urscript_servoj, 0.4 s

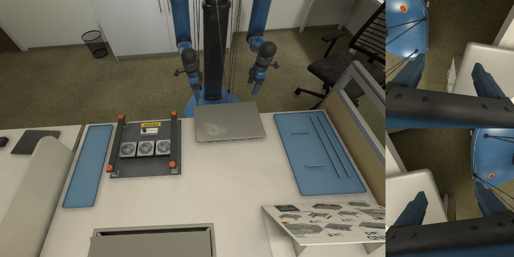R joints -5 -6 122 8 -113 -81, 378 -157 836, 5 13 -99, -100 1 -5, 88. L joints -6 -6 122 8 -113 -81, 379 155 837, 5 -13 -99, 100 -1 5, 88. Torso joints 647. Base. Camera 1153 -175 1598, -56 -2 -83, 5 100 -6
servoj([-0.0943, -0.1119, 2.1372, 0.1427, -1.9680, -1.4101]) # right
rq_move(15) # right
servoj([-0.1055, -0.1038, 2.1339, 0.1410, -1.9745, -1.4171]) # left
rq_move(17) # left
set_torso([0.647])
set_base([0.000, 0.000, 0.0000])

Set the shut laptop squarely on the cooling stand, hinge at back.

servoj([-0.0960, -0.1168, 2.1465, 0.1422, -1.9698, -1.4092]) # right
servoj([-0.1054, -0.1088, 2.1432, 0.1413, -1.9764, -1.4170]) # left
set_base([0.004, 0.000, -0.0001])
